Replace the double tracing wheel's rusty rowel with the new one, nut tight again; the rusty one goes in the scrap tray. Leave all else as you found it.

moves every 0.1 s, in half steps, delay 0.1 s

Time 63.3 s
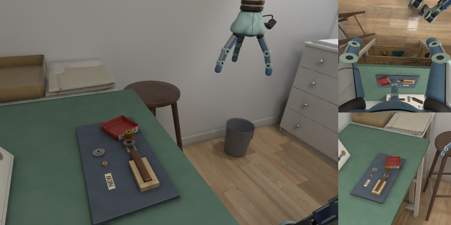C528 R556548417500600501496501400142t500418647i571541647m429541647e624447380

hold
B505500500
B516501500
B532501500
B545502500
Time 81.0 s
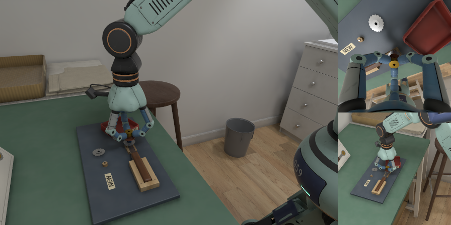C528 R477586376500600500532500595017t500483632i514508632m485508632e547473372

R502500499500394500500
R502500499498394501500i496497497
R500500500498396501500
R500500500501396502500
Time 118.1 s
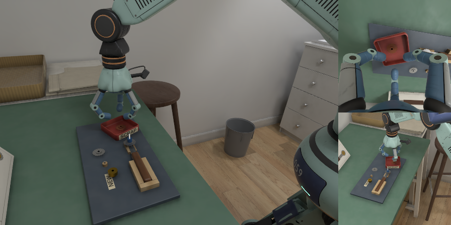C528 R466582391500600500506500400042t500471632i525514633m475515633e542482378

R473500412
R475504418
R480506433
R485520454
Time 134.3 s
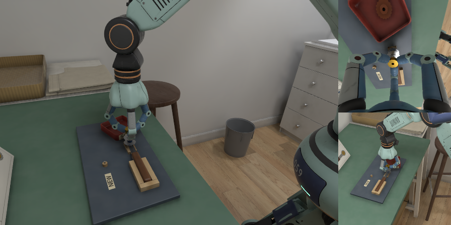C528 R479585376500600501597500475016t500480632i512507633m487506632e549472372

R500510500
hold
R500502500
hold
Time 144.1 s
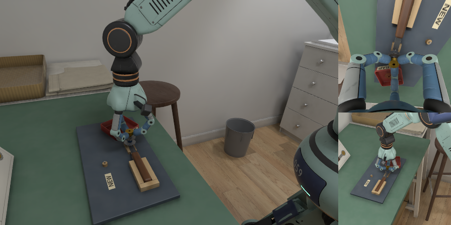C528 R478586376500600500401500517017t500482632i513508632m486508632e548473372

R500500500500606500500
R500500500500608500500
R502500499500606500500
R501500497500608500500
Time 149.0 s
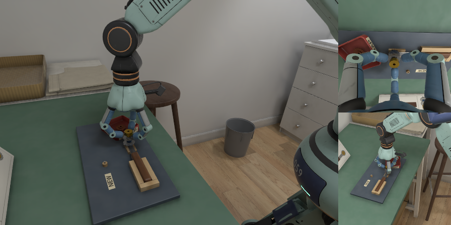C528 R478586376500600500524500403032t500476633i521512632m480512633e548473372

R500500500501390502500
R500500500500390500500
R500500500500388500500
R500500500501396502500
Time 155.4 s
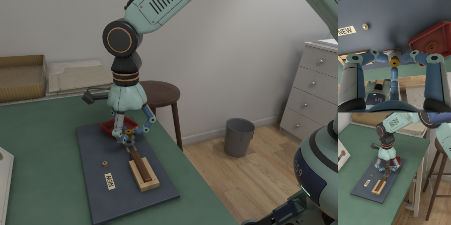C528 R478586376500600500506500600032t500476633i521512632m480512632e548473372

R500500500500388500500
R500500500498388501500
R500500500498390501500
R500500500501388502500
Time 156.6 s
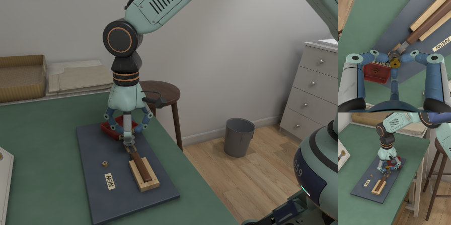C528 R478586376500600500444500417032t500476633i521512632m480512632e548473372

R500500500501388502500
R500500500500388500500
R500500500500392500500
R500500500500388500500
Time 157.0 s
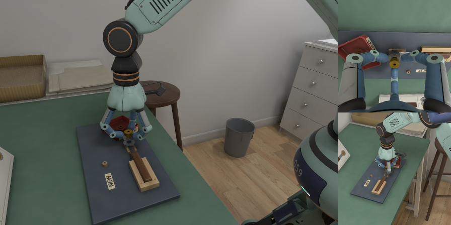C528 R478586376500600500524500403032t500476633i521512632m480512632e548473372

R500500500501388502500
R500500500501388502500
R500500500500390500500
R500500500500396500500
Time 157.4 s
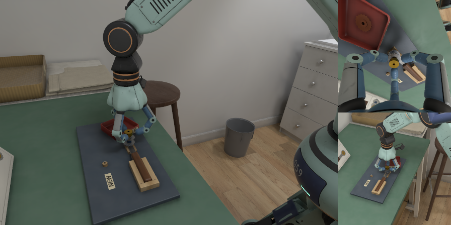C528 R478586376500600500588500452032t500476633i521512632m480512632e548473372

R500500500500436500500
R500500500500476500500
R500500500
Rt500506500i496497500m504498500
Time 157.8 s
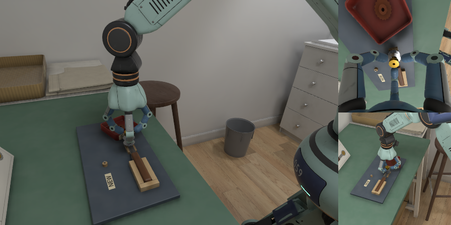C528 R478586376500600500595500470032t500476633i521512632m480512632e548473372

hold
R500502500t500505500i496497500m504498500
Rt500504500i496498500m504498500
Rt500498500i496498500m504498500
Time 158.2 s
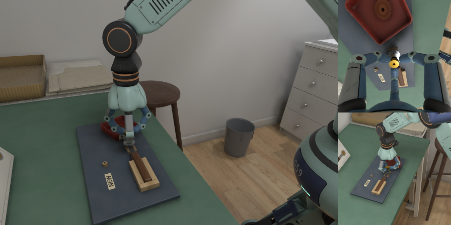C528 R478586376500600500595500470020t500482633i516509633m484509633e548473372

Rt500499499i499499499m501499499
Rt500501498i497498497m503498497
hold
R500500500500504500500t500503499
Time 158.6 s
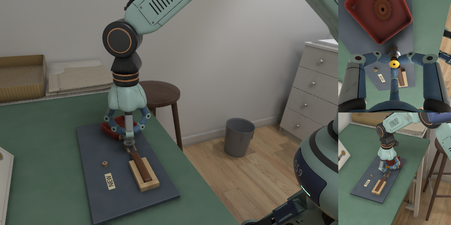C528 R478586376500600500595500469018t500482632i514508631m485508631e548473372

R500500500500516500500i497499499m503499499
R500500500500534500500
R500500500500566500500m503498499
R500500500500594500500
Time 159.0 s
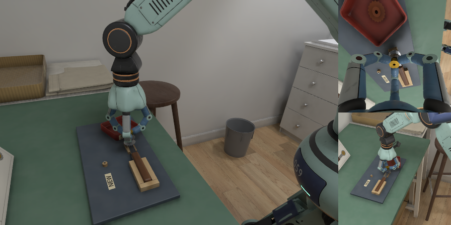C528 R478587376500600500583500444018t500483632i514507631m486509632e548473372

R500500500500604500500i496499499m503497498
R500500500500606500500
R500500500500608500500
R500500500499610498500t500502499m504497498
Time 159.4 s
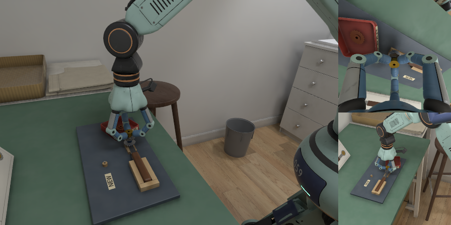C528 R478587376500600500519500402017t500483632i514507632m485508632e548473372

R500500500499610498500
R498500501500606500500
R500500500500608500500
R500500500499606498500i496500498
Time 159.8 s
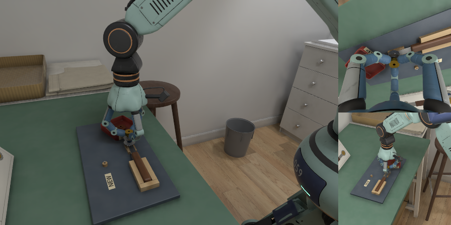C528 R478587376500600500441500419017t500483632i514507632m486508632e548473372

R500500500499608498500
R500500500500608500500
R500500500500610500500
R500500500500608500500
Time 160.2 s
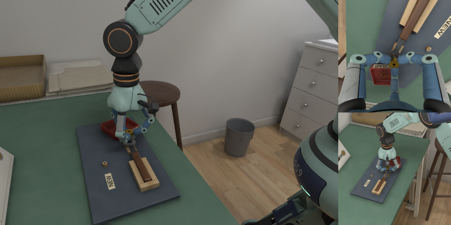C528 R478587376500600500400500497017t500483632i514508632m486508632e548473372

R500500500500608500500
R500500500499608498500
R500500500499608498500
R500500500500608500500
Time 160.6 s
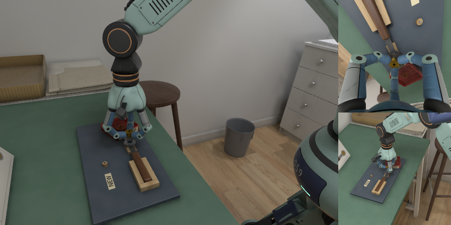C528 R478587376500600500430500571017t500483632i514508632m486508632e547474372

R502500499500608500500
R502500499500606500500
R500500500500606500500
R500500500500610500500
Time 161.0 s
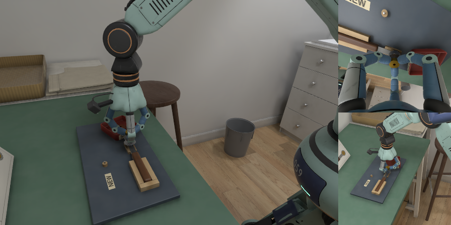C528 R478587376500600500493500600017t500483632i514508632m486508632e548473372

R500500500500608500500
R500500500500606500500
R499500498500606500500
R499500498500600500500
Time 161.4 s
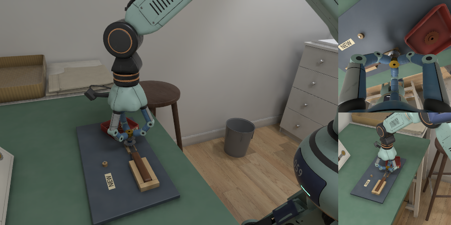C528 R478587376500600500567500574017t500483632i514508632m486508632e548473372

R500500500500564500500
R502500499500524500500
hold
hold
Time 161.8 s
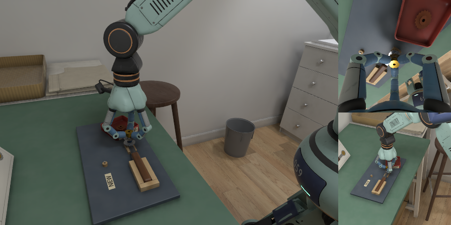C528 R478587376500600500586500552017t500483632i514508632m486508632e548473372

R499500498500544500500
R499500498499582498500t500501500i497501499m502498498
R500500500499560498500i497500498
Ri496500498m503498498
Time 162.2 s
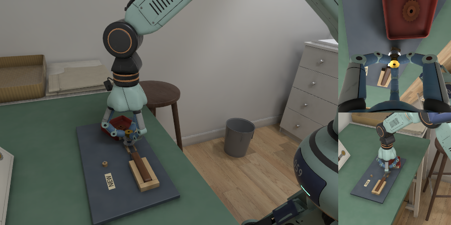C528 R478587376500600500599500514018t500482632i514508632m486508632e547474372

Rt500502499m503497498
hold
Rt500501499i497500498m503498498
R500498500i499500500m501500500
R500498500500494500500t500499500i501500500m499501500
R500498500501456502500t500497500i503501500m497502500
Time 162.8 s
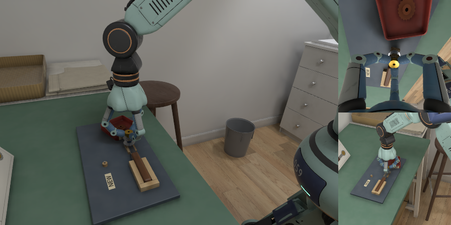C528 R478587376500600500599500515018t500482632i514509632m485509632e548473372

R500498500501414502500t500495500i505502500m496502500
R500500500500396500500t500494500i506503500m495503500
R500500500500394500500t500497500
R500500500500394500500
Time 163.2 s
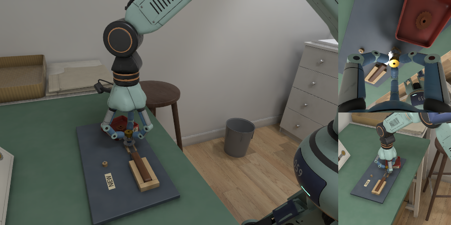C528 R478586376500600500572500570029t500476632i519511632m481511632e548473372

R500500500501392502500
R500500500501392502500
R500500500500390500500
R500500500500392500500
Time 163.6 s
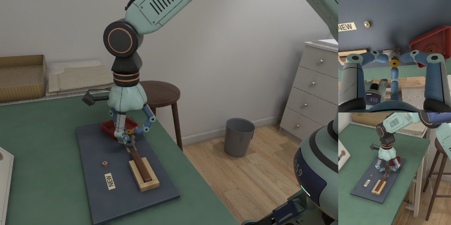C528 R478586376500600500498500600032t500476632i521512632m479512632e548473372

R500500500500394500500
R500500500500392500500
R500500500500396500500
R500500500500396500500
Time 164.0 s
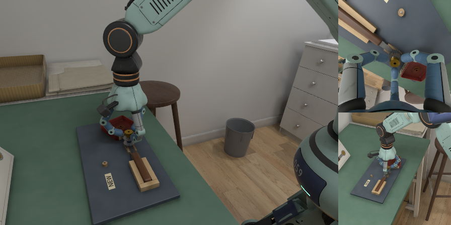C528 R478586376500600500427500568032t500476632i521512632m479512632e548473372

R500500500500392500500
R500500500500392500500
R500500500500392500500
R500500500500394500500
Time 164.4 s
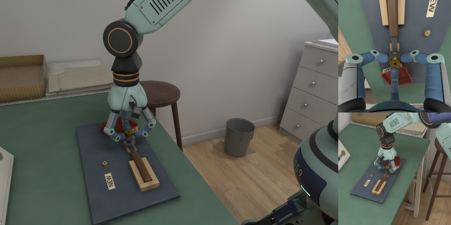C528 R478586376500600500401500484032t500476632i521512632m479512632e548473372

R500500500500400500500
R500500500500440500500
R500500500500478500500
hold
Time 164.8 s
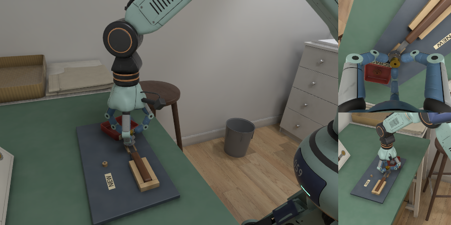C528 R478586376500600500420500441032t500476632i521512632m479512632e548473372

Rt500506500i495498500m504498500
Ri492495500
Ri496498500m504498500
Rt500503500i496498500m504497500
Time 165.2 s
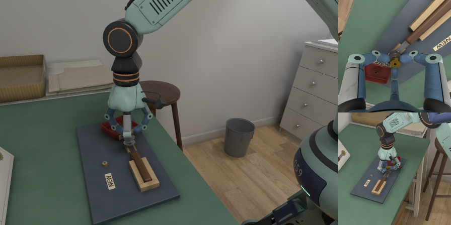C528 R478586376500600500420500440023t500481632i516509632m482511632e548473372

Ri501500500m504497500
Rt500503500m504497500
Rt500501498i496497497m504498497
Rt500507495i487493492m511494491
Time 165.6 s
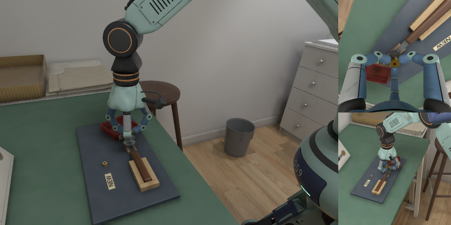C528 R478586376500600500420500440019t500483633i516509632m485509633e548473372

R499500498500502500500t500508494i486493491m512493490
R500502500500514500500i487493491m512493491
R500504500500532500500t500509494
R500502500500560500500m512492491
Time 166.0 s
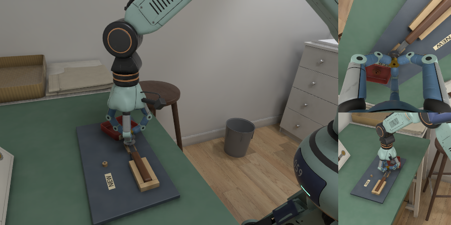C528 R478587376500600500416500446015t500484631i513507631m487508631e548473372

R500500500500582500500
R500500500500590500500t500510494i488492491m513492491
R500500500500590500500t500511493i486491489m515490489
R500500500500590500500t500513492i484490487m516489487
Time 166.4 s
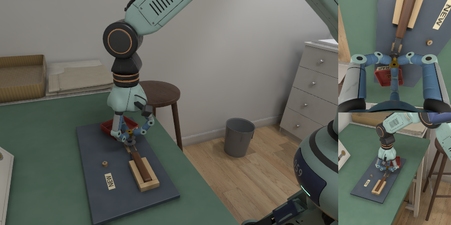C528 R478587376500600500400500504015t500484631i513508631m487508631e548474372

R500500500500590500500t500513491i483489486m517489486
R500500500500590500500
R500500500500590500500
R500500500500590500500
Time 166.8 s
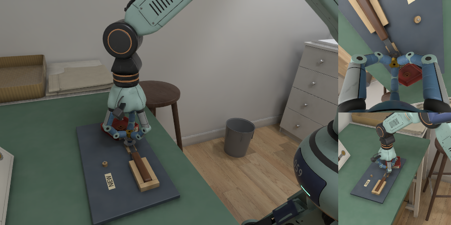C528 R478587376500600500425500566014t500484631i513507631m487508631e547474372

R501500497500584500500
R501500497500554500500
Rm515488486
R500500500500502500500
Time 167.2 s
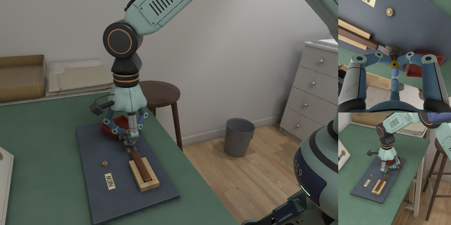C528 R478587376500600500465500594014t500484631i513507631m487508631e547474372

hold
R501500497500502500500t500511493i486490489m513489489
R502500499500514500500t500509494i490492492m510491492
R502500499500526500500i488491491m511490491
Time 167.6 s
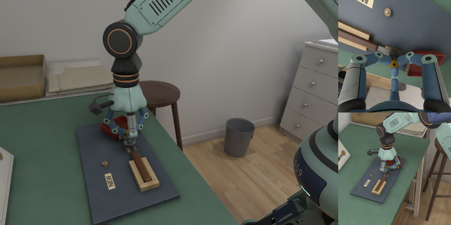C528 R478587376500600500467500595014t500484631i513507631m487508631e547473372

R499500498500532500500t500511493i486490489m513489489
R499500498500534500500t500513491i484489487m514488487
R502500499500532500500t500514491i483489486m515487486
R502500499500534500500
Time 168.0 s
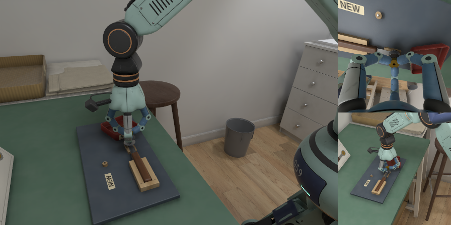C528 R478587376500600500491500600014t500484631i513507631m487508631e548473372

R502500499500534500500
R502500499500532500500
R502500499500534500500
R501500497502534499500
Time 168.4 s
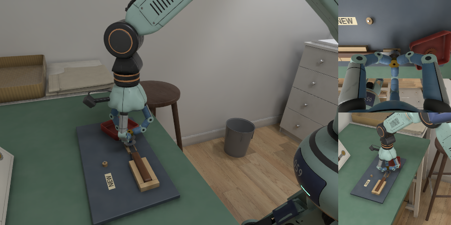C528 R478587376500600500519500598014t500484631i514506631m488508630e548473372

R499500498502534499500
R500500500500534500500
R502500499500534500500t500514490i482492486m513486487
R500500500500530500500
